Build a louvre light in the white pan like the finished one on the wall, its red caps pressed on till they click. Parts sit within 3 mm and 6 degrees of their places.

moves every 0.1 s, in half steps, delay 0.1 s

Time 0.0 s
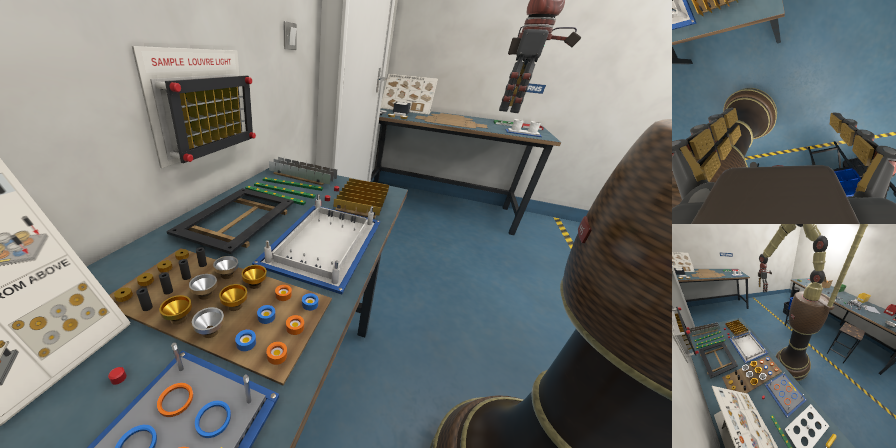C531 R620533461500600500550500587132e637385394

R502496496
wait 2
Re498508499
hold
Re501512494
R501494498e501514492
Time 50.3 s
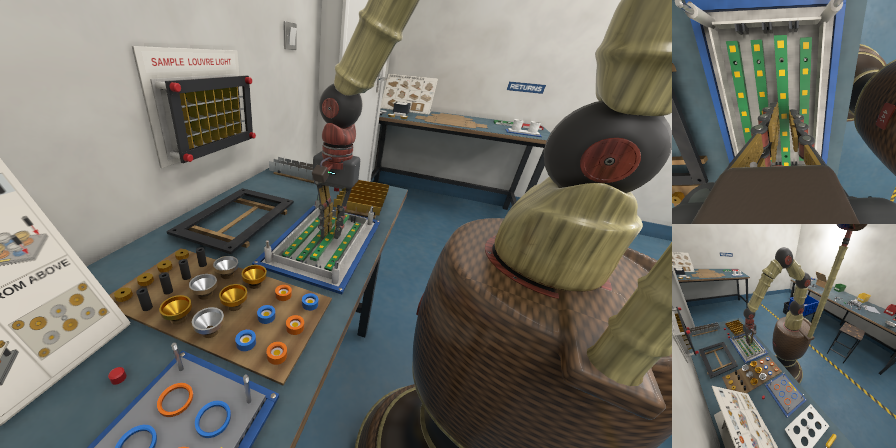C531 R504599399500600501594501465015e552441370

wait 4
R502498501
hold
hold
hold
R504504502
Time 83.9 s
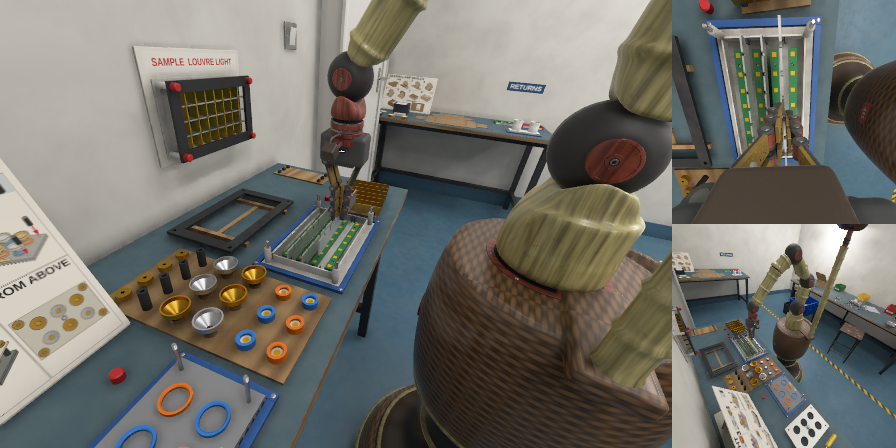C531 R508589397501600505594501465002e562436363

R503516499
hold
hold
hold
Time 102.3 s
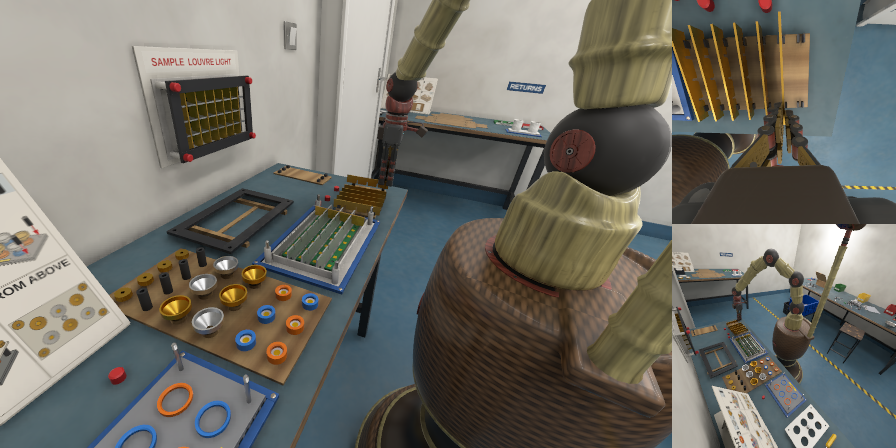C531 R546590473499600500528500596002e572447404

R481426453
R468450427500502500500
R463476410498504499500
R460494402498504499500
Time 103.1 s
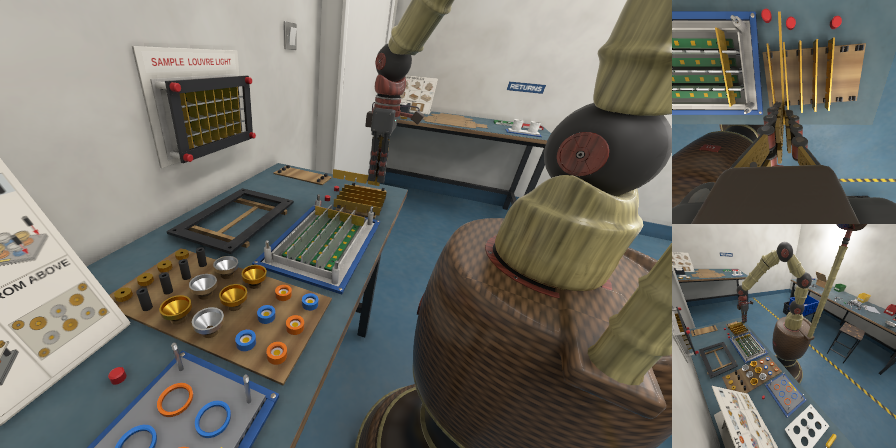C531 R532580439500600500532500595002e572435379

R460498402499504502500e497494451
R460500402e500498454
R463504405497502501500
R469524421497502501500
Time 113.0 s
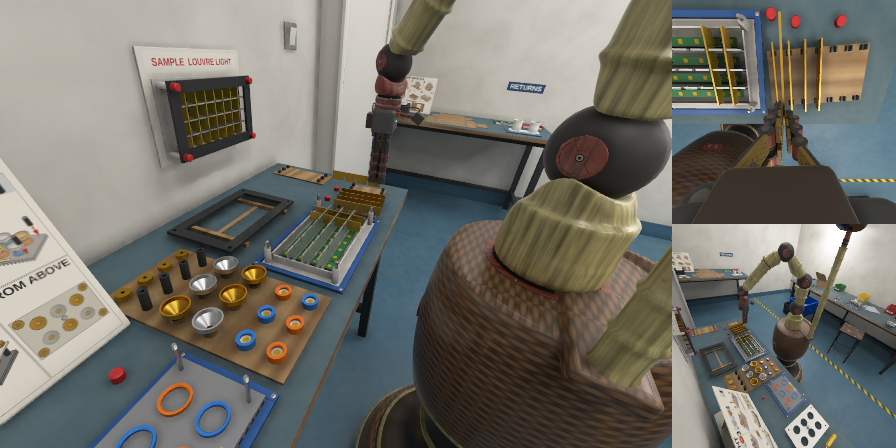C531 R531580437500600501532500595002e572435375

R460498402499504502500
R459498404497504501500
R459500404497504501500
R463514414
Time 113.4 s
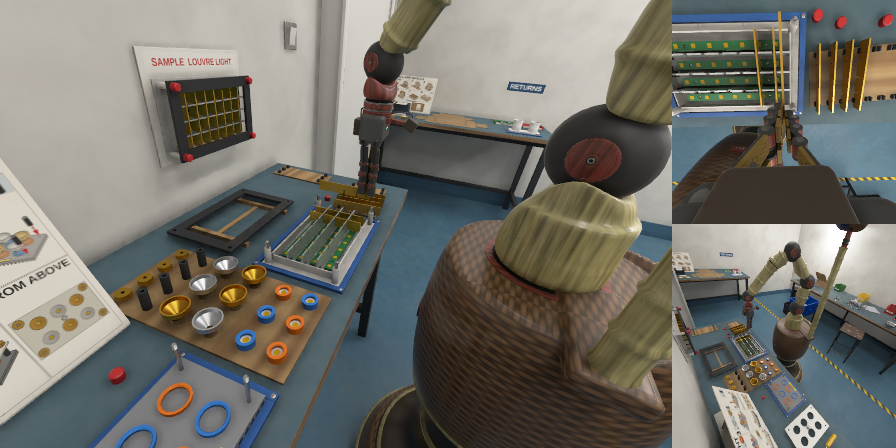C531 R522580416500600501534499594002e572433366

R471534431497502501500
R481546454
R492540479
R501524494
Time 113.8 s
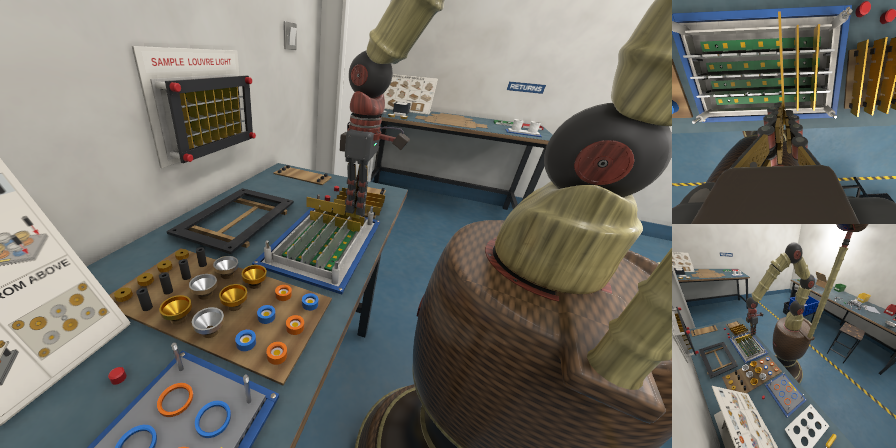C531 R516588403500600500535500594002e567435366

R503508499
hold
R502498501
hold
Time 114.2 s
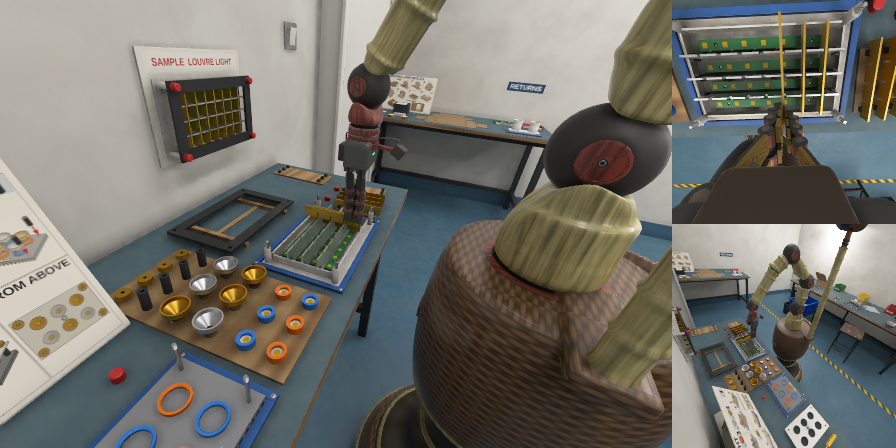C531 R517590402500600500535500594002e566436366

hold
hold
R503496503
hold
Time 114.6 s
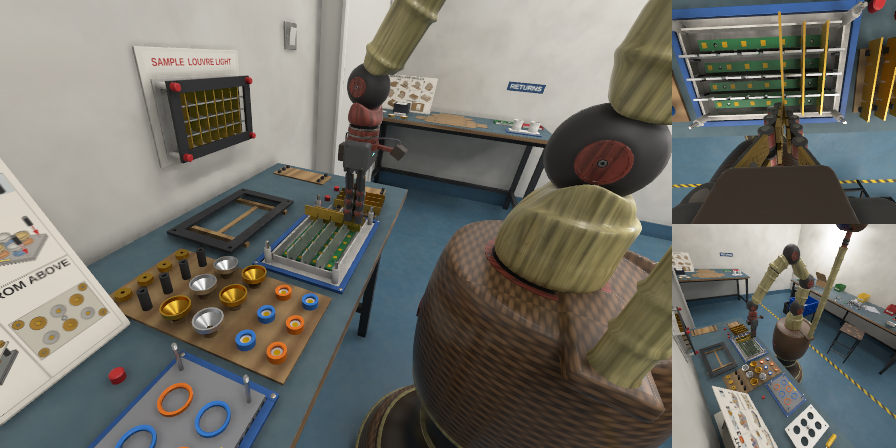C531 R517590403500600500535500594002e566436367

hold
hold
R503502499
R503508499
R503514499
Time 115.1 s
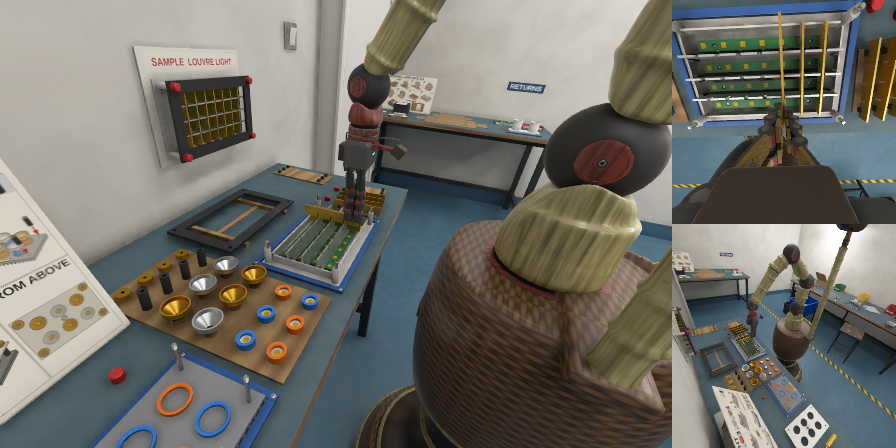C531 R517591403500600500535500594002e565436367

R502516501
R503518499
R503520499
R502518501
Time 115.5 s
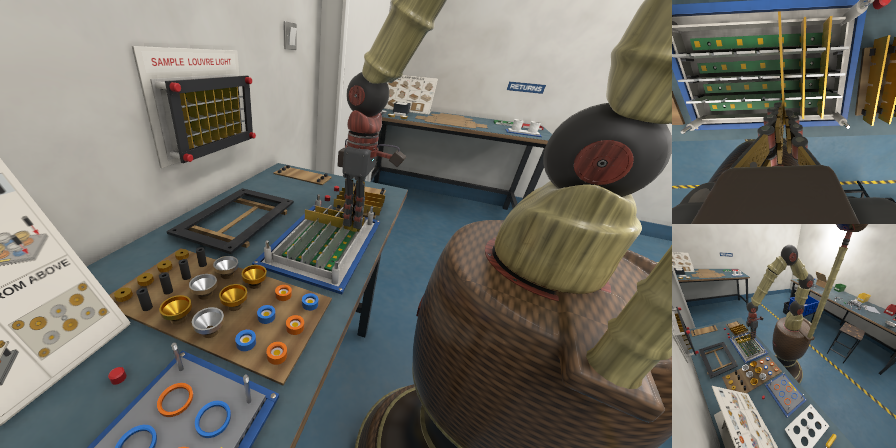C531 R517595403500600500535500594002e562439369

R502516501
R503508499
hold
hold
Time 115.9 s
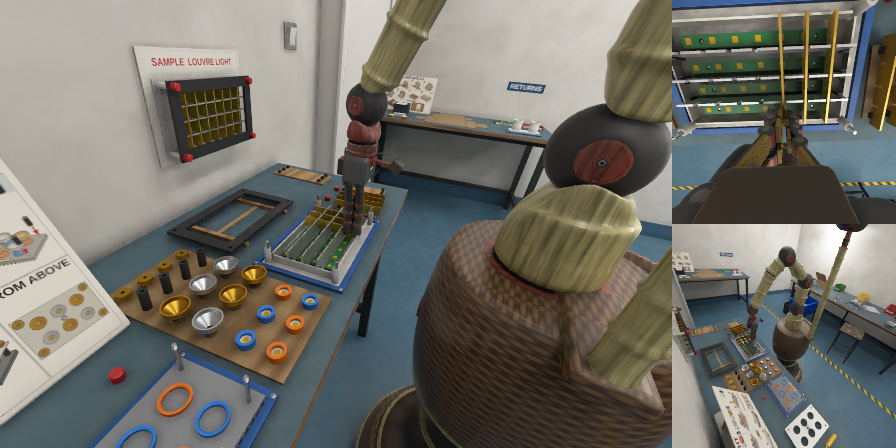C531 R517598403500600500535500594002e561440370

hold
R502498501500500500510
R502498501500500500507
hold
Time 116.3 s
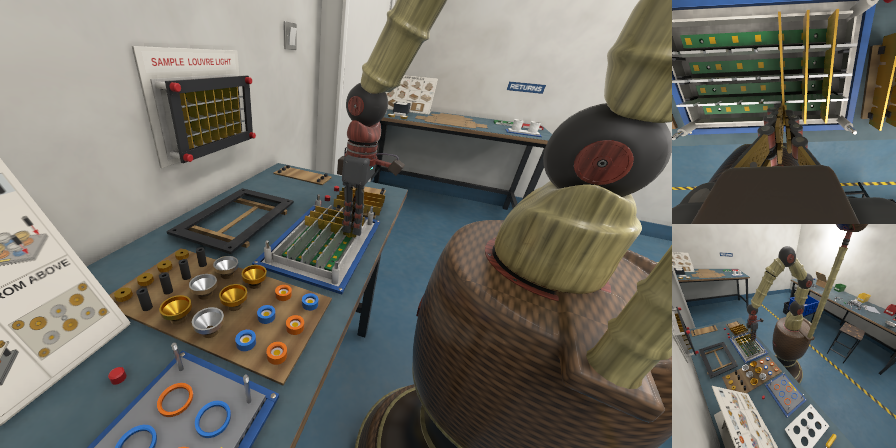C531 R517598403500600500535500594002e561440371

hold
hold
hold
R502496501
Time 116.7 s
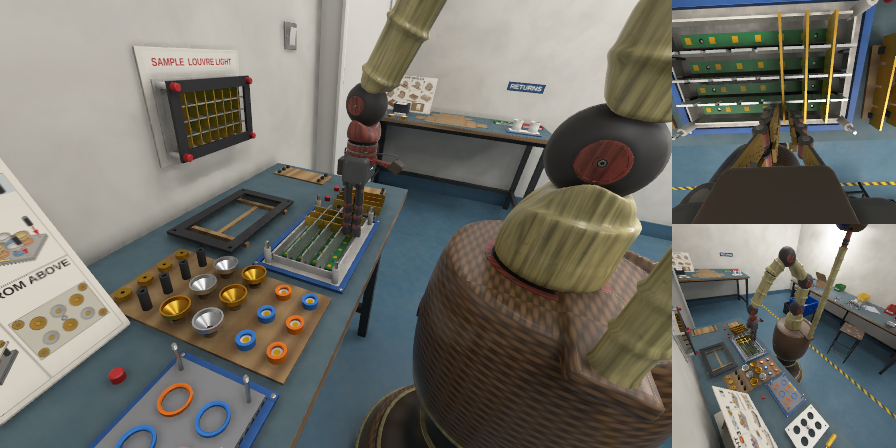C531 R517598403500600500535500594013e561440371

R502484501
R502470501
R505450504
R510436513
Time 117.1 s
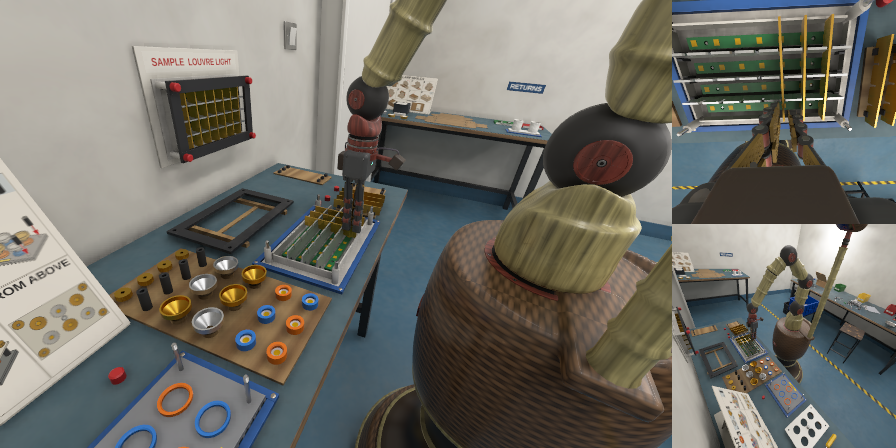C531 R517592403500600500535500594013e565437368

R521442542
R533460571500498500500
R540482589500496500500
R542494594500496500500
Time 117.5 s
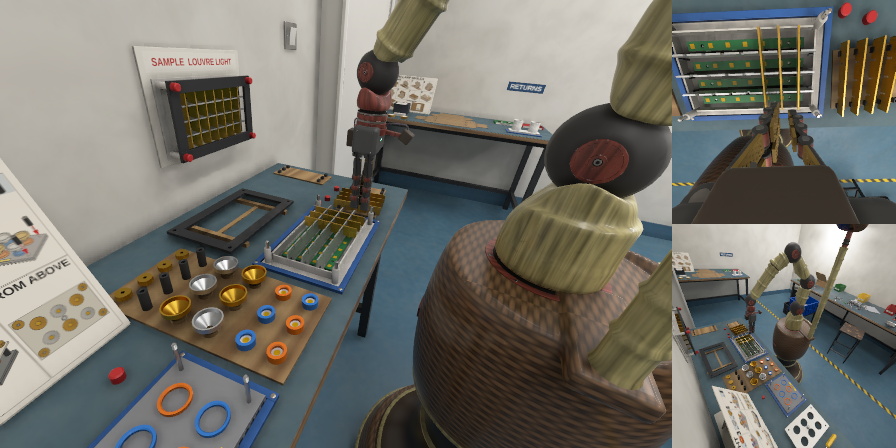C531 R523584416499600500534501594013e570434369

R544498595500496500500
R546498594503496499500
R546498594503496499500
R544498593
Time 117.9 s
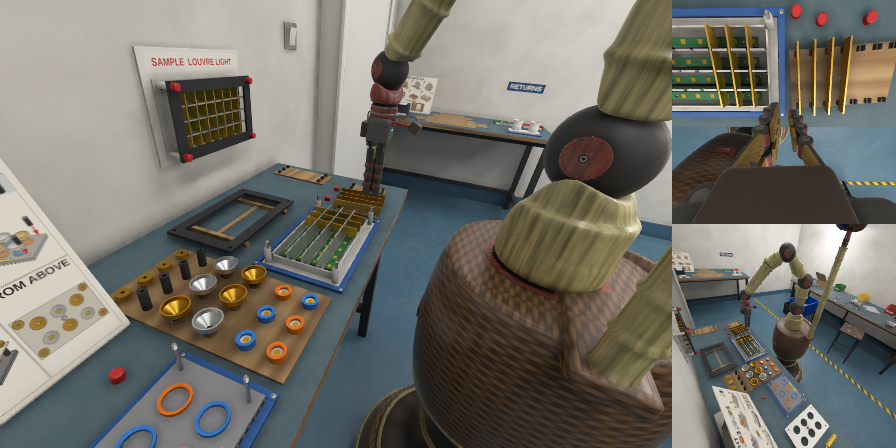C531 R532584436498600499531501595013e571436379

R544500593503496499500
R542504590503496499500
R535522574
R528540556503498499500
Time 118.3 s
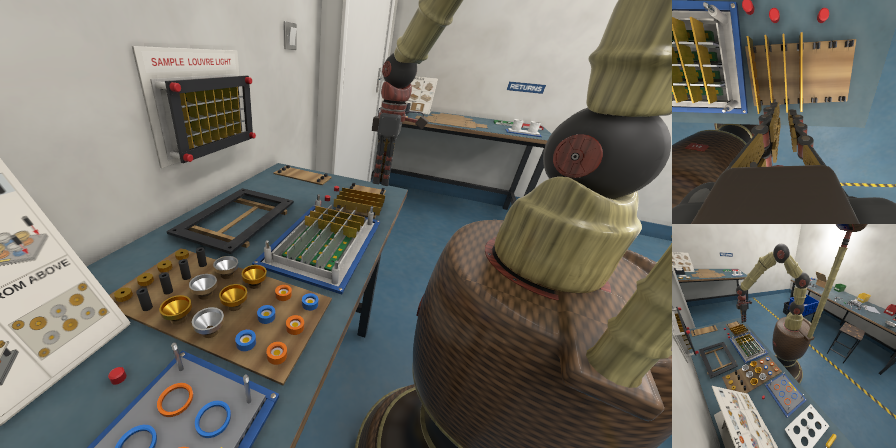C531 R540586455498600499529501596013e572441391

R515544531
R507532509
R500516500
R501502498
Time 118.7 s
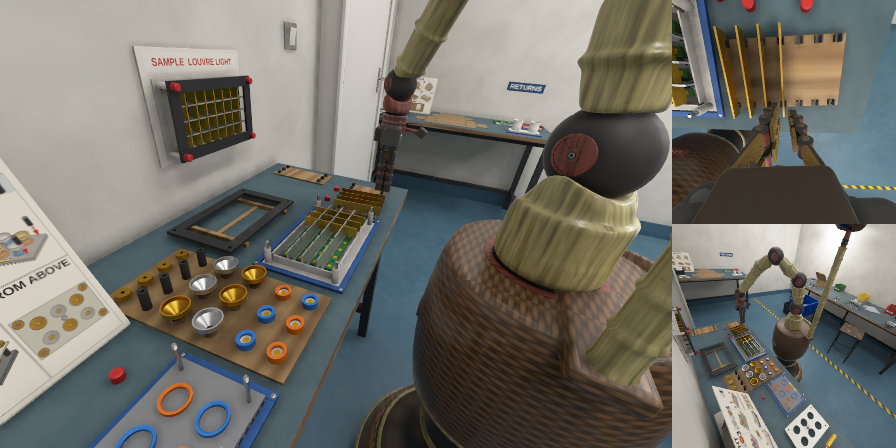C531 R542593460499600500528500596013e571445397

hold
hold
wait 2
R500498496
hold
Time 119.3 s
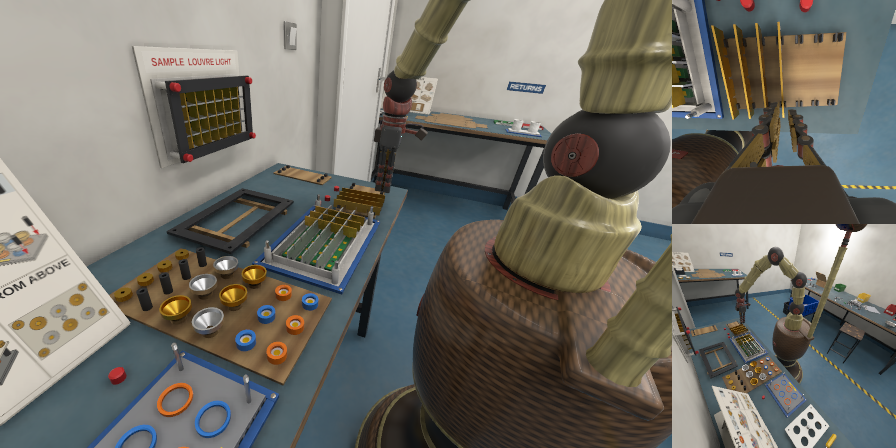C531 R542593460499600500528500596013e571445397

R500496496
hold
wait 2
R501504498
R501512498
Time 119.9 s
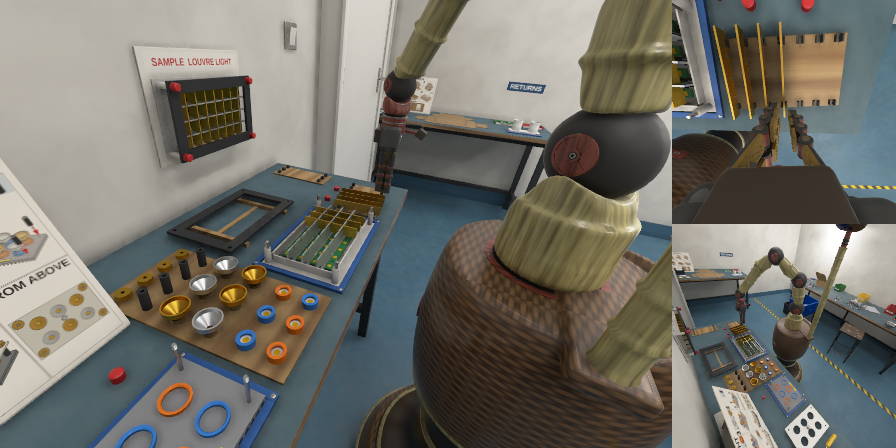C531 R542593459499600500528500596013e571445397

R501520498
R502524496
R502522496
R501514498
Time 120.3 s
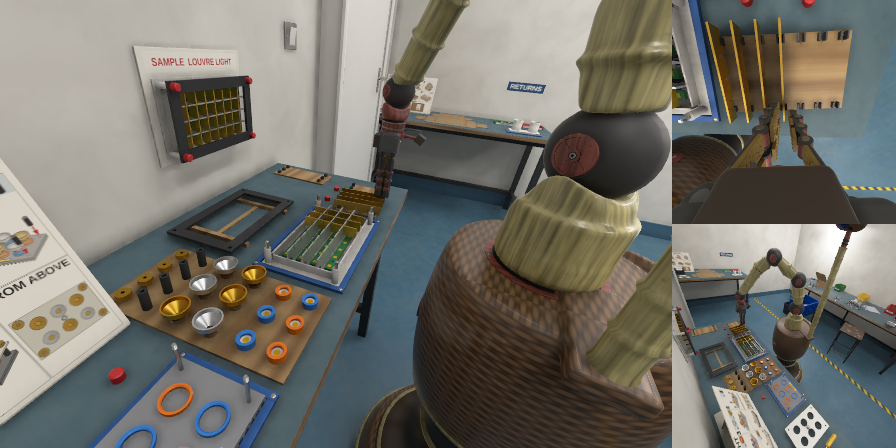C531 R542598459499600500528500596013e569448400

R501506498
hold
hold
R501496498500498500487
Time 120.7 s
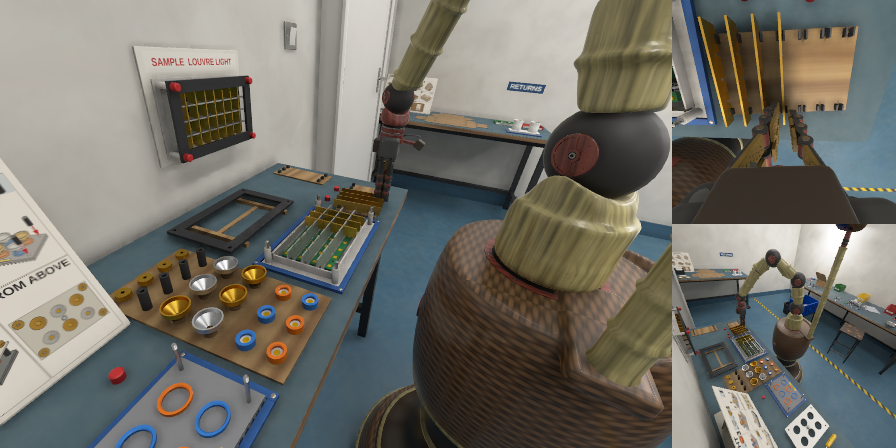C531 R542600459499600500528500596013e569448401

hold
hold
hold
hold
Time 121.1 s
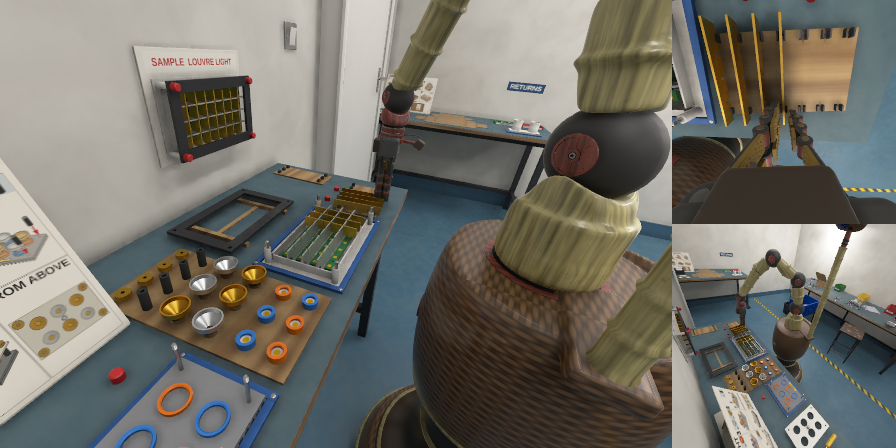C531 R542600460499600500527500596006e569449401

hold
hold
hold
R501494498
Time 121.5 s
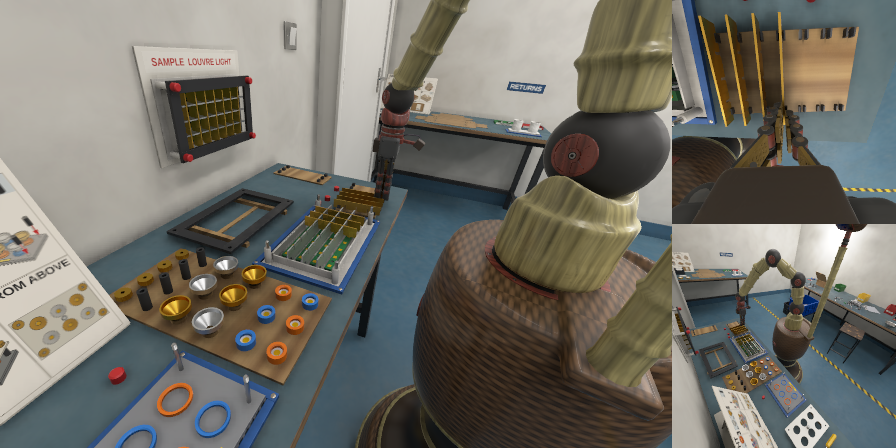C531 R542600460499600500527500596002e569449401

R501484498
R501468498
R500448496
R499432493
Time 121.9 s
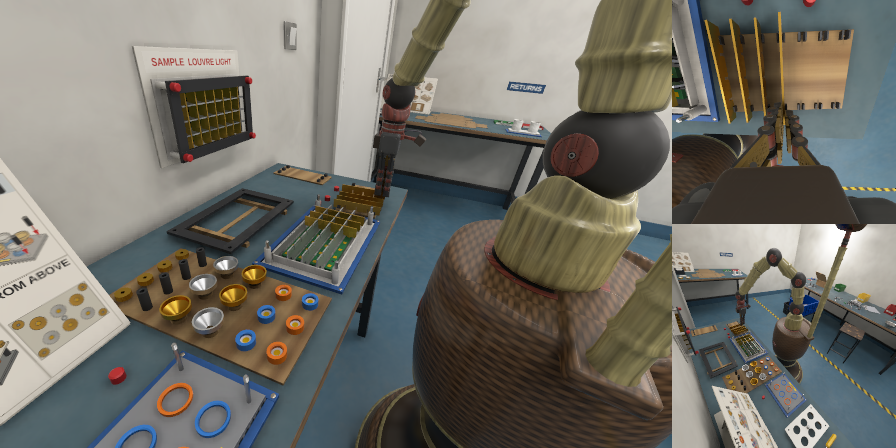C531 R542594460499600500527500596002e571445397

R490422472498502499500
R478424451
R469450426500502500500
R460478411500504500500
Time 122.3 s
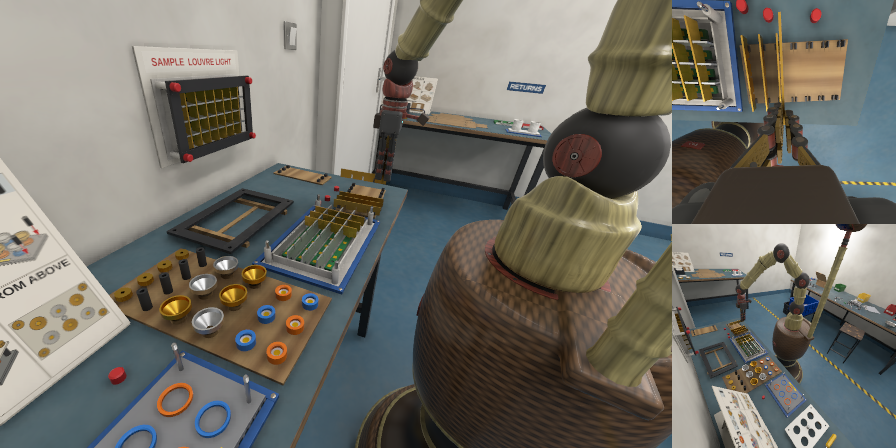C531 R538580450499600501529500596002e573437384

R457496403
R457498403497504501500
R460498402
R460498402497504501500
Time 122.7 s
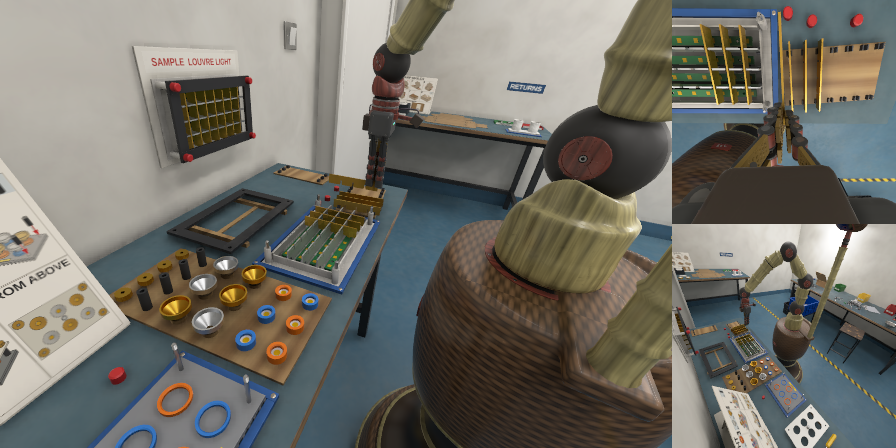C531 R529580429500600501531499595002e573434373

R458498401
R457498403499504502500
R459500404
R460504406497502503500
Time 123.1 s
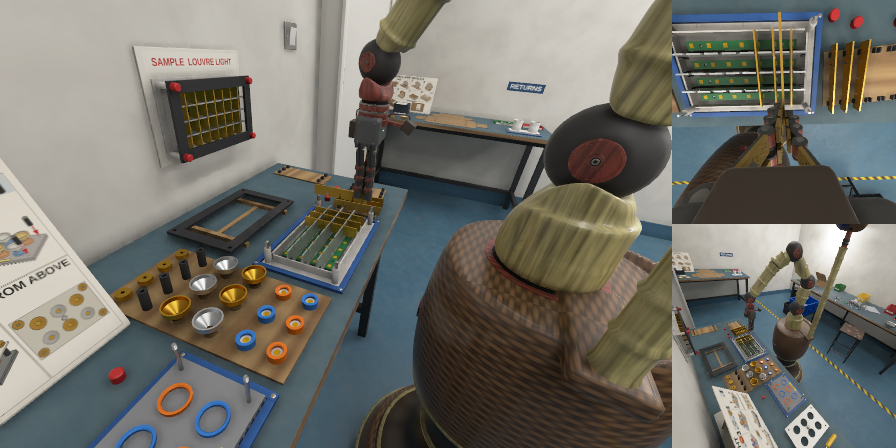C531 R520580408500600501534499594002e572432364

R466524422497502503500
R475544441
R486546466497502501500
R495534487
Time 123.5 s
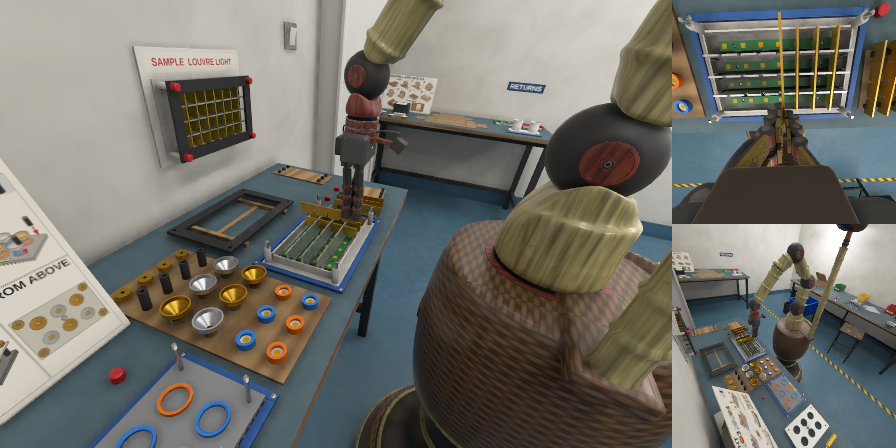C531 R514588395500600500535500594002e567434363

R501516498
hold
hold
hold
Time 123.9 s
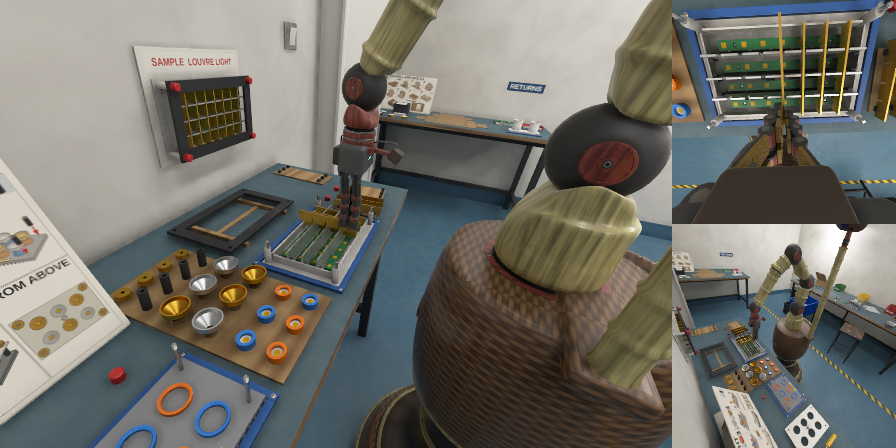C531 R514590395499600500535500594002e566435363

R502498501
hold
R504498502
hold
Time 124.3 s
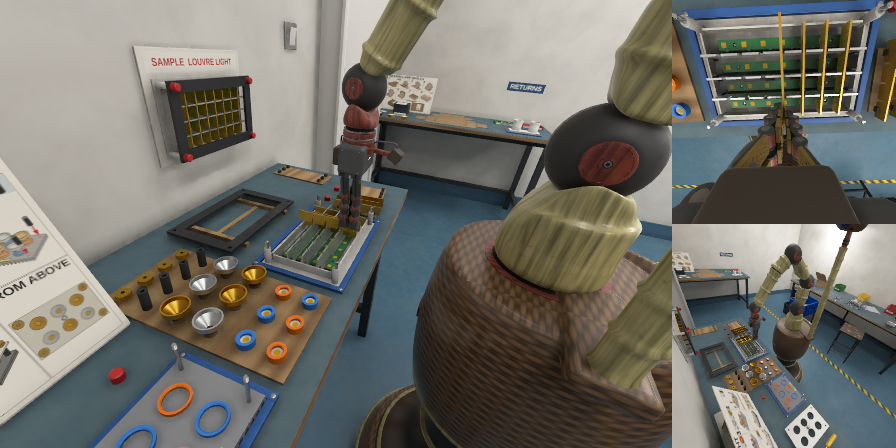C531 R514590395499600500535500594002e565435364

R504498502
hold
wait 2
R502502501
R502508501
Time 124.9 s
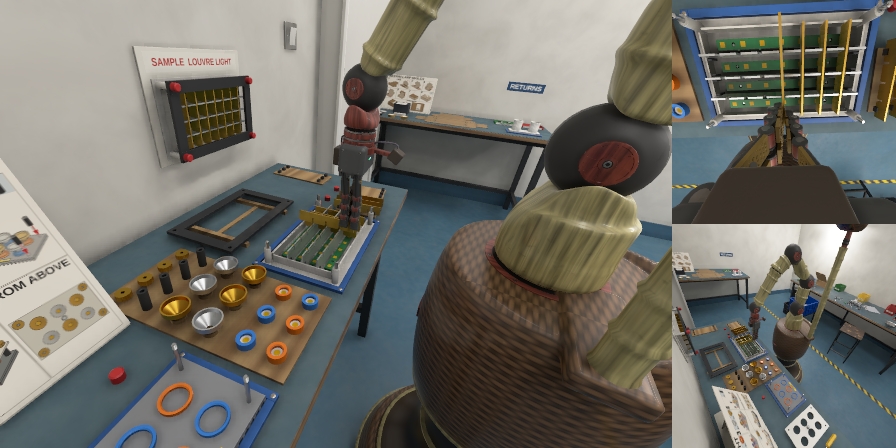C531 R514590395499600500535500594002e565436364

R502514501
R502516501
R502518501
R503518499
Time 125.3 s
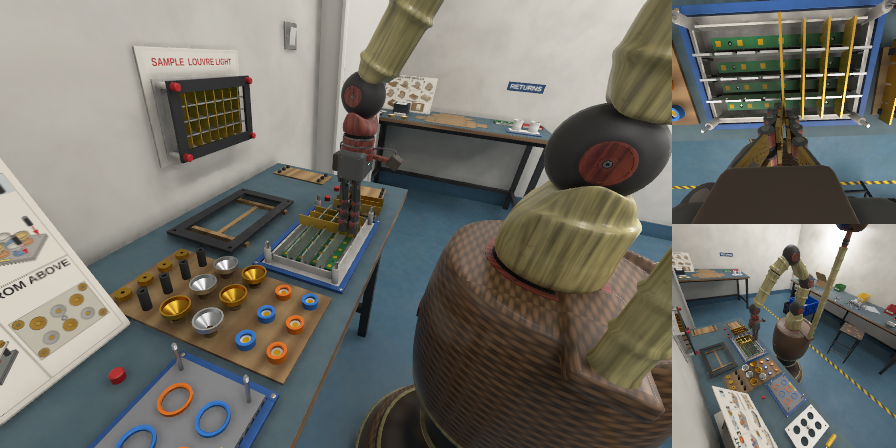C531 R514594395499600500535500594002e562437366

R503518499
R502514501
R502508501
hold
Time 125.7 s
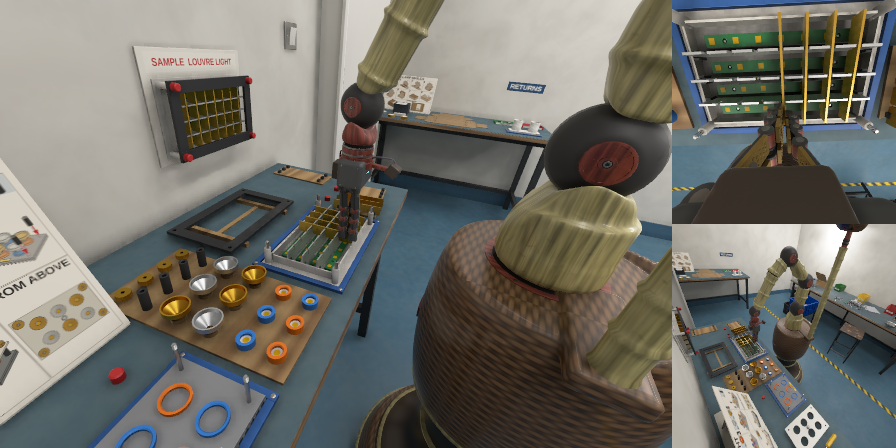C531 R514598395499600500535500594002e560439367

hold
hold
R502498501500500500510
R502498501500500500507
hold
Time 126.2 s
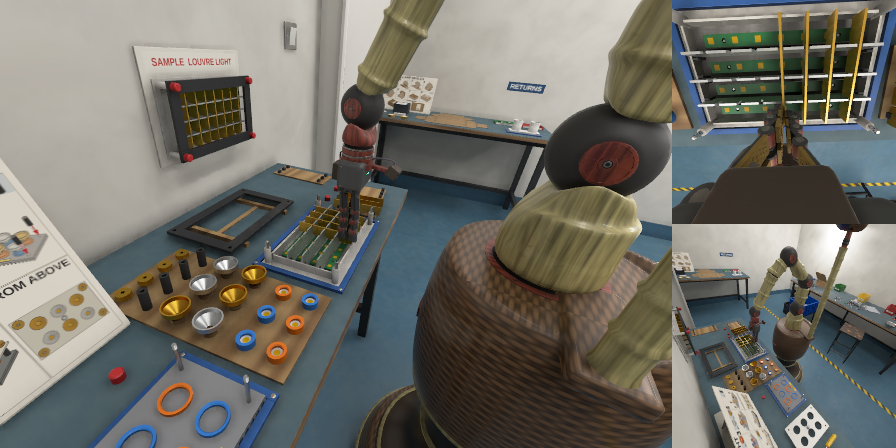C531 R514598395499600500535500594002e560439367

hold
hold
hold
R502494501
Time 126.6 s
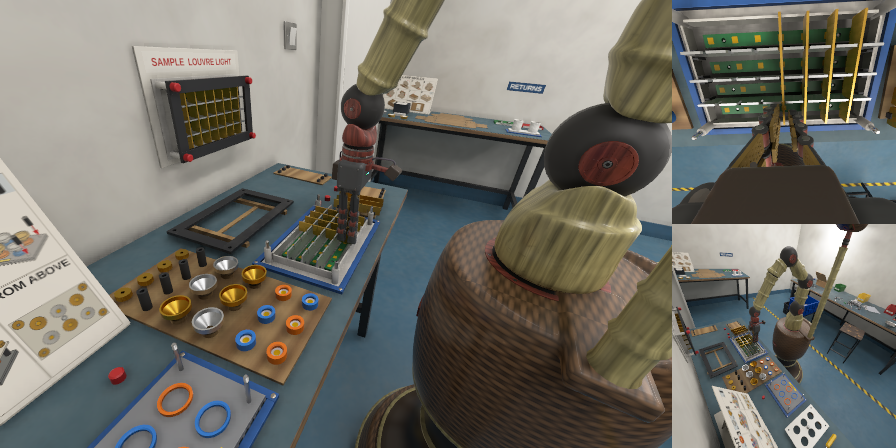C531 R514598395499600500535500594013e560439367

R502484501
R504470502
R504448506
R509434515
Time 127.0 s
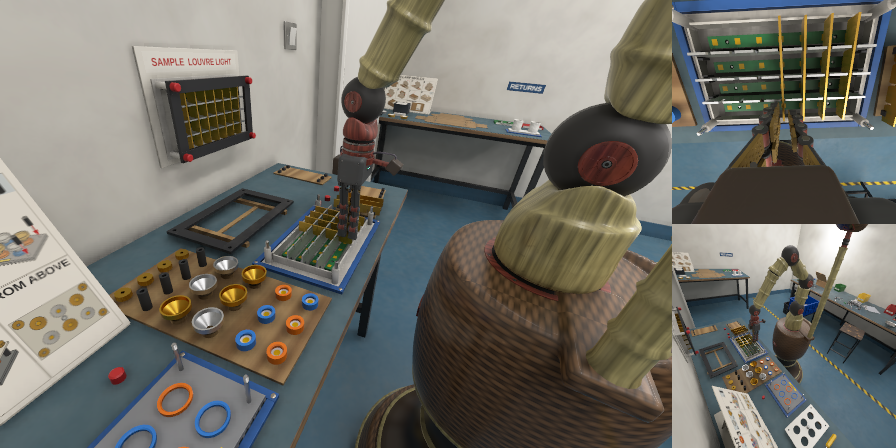C531 R514592396499600500535500594013e564436365

R523444543498498499500
R534464572
R542482590500498500500
R544492593500496500500
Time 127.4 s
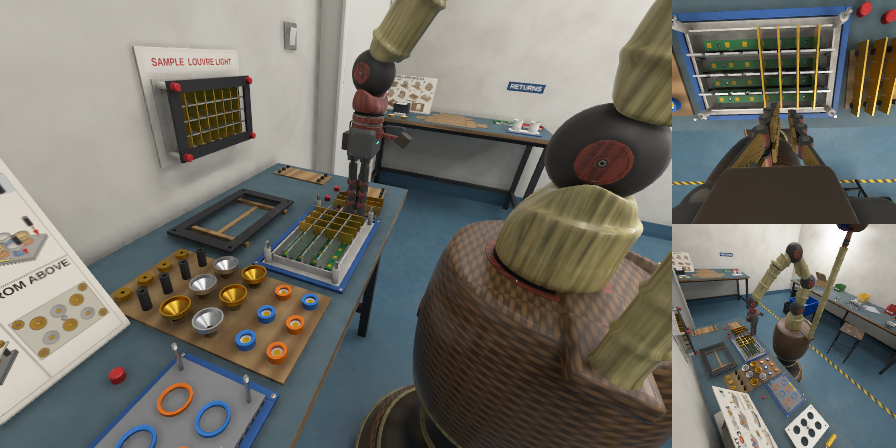C531 R520584409499600499534501594013e570434366

R546498594503496499500
R546500594503496499500
R546500594
R546500594503496499500
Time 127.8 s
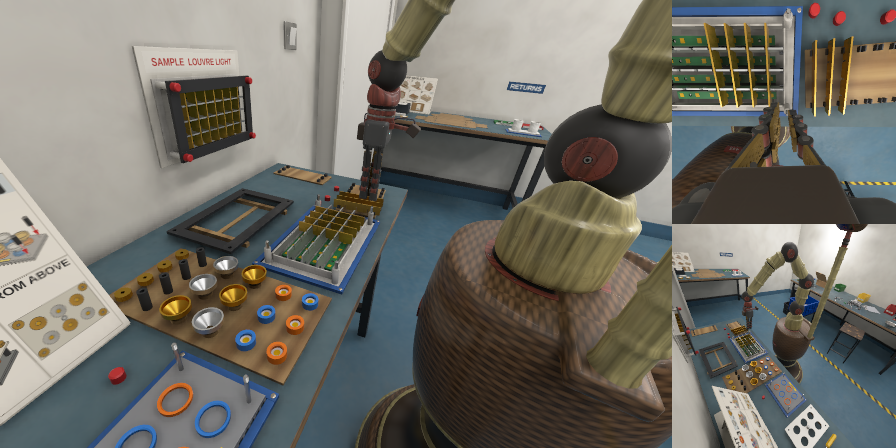C531 R529584429498600499531502595013e571435376

R544500593503496499500
R543502591
R539522576503498499500
R530540557
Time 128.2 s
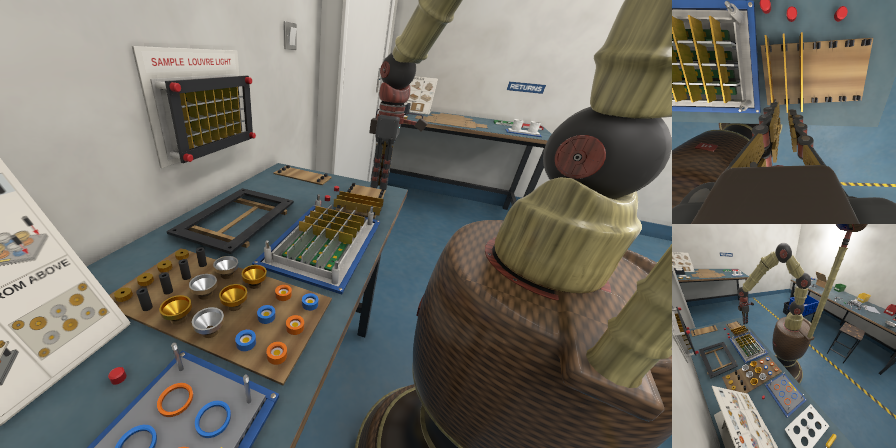C531 R538586448498600499529501596013e572439387

R515544531503498499500
R506532511
R502516501
hold
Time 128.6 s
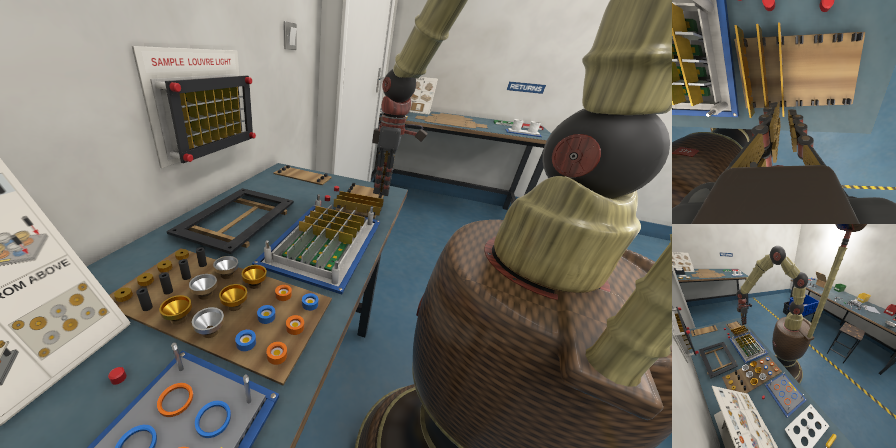C531 R540593453499600500528501596013e570443393

hold
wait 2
R500498496
hold
R500496496
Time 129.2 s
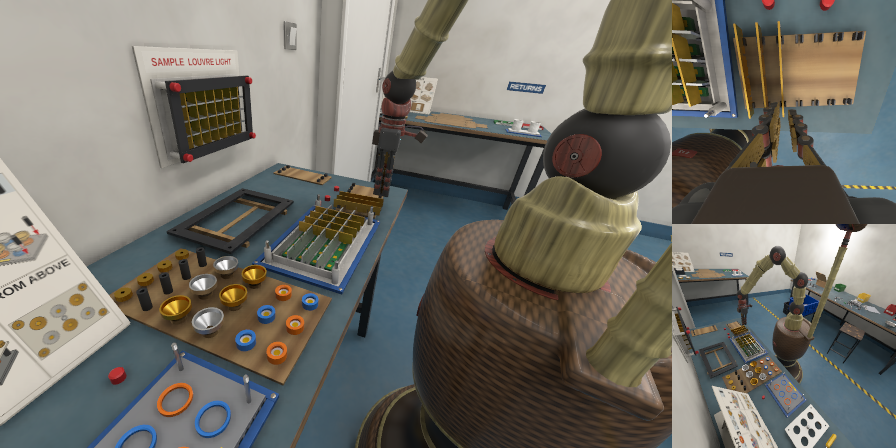C531 R540593452499600500528500596013e570443393

hold
hold
hold
R501510498
R501524498
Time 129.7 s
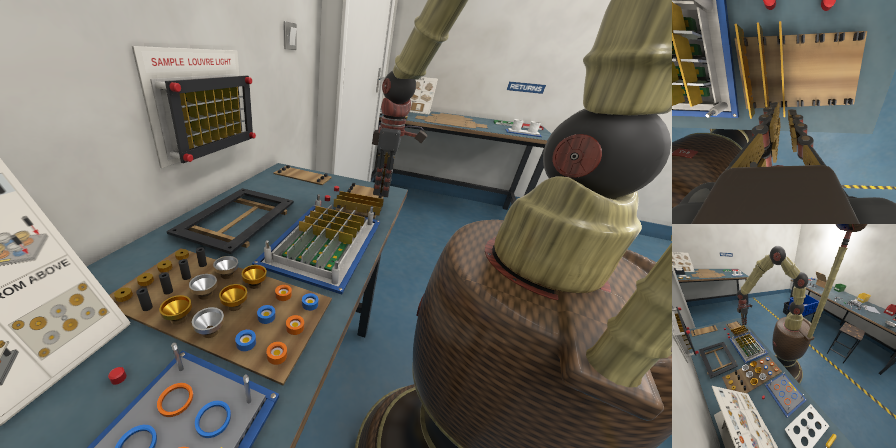C531 R540593452499600500528500596013e570443393

R501530498
R501526498501500498500
R501514498
hold
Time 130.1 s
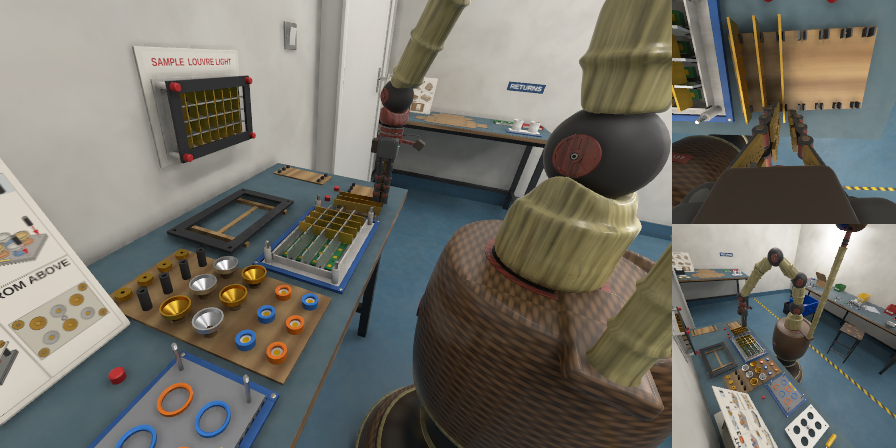C531 R540600452500600500528500596013e568447397

R501496498
R501498498500500500487
R501498498
hold
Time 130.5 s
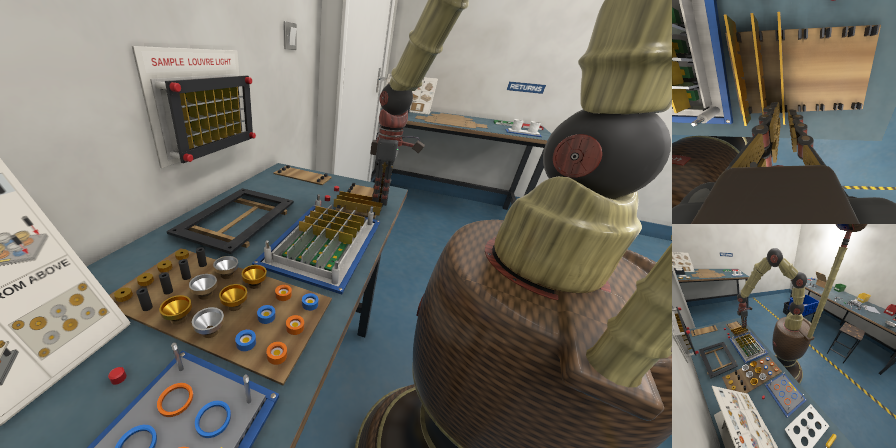C531 R540600452500600500528500596013e568447397

hold
hold
hold
hold
